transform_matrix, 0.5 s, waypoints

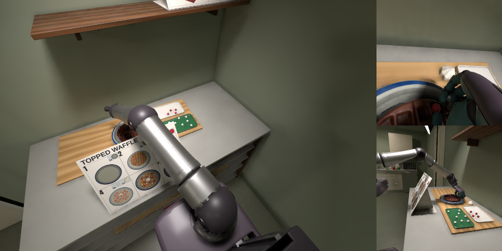R 776 85 40, 0 0 -100, 67 -74 0, 10, tips 17 29 107, 18 64 108, 7 44 70, -10 41 61, -22 40 56. Base. Camera 11 117 808, 56 -32 -76, -49 -87 0
matrix: 0.740 0.673 0.001 0.776 0.673 -0.740 0.001 0.085 0.001 0.000 -1.000 0.040; gripper: 0.010; thumb: 0.017 0.029 0.107; index: 0.018 0.064 0.108; middle: 0.007 0.044 0.070; ring: -0.010 0.041 0.061; little: -0.022 0.040 0.056
base: 0.000 0.000 0.000

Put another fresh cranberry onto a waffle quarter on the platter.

matrix: 0.749 0.663 0.000 0.775 0.663 -0.749 0.000 0.075 0.000 0.000 -1.000 0.058; gripper: 0.009; thumb: 0.018 0.029 0.107; middle: 0.007 0.044 0.075; ring: -0.010 0.040 0.065; little: -0.022 0.040 0.058
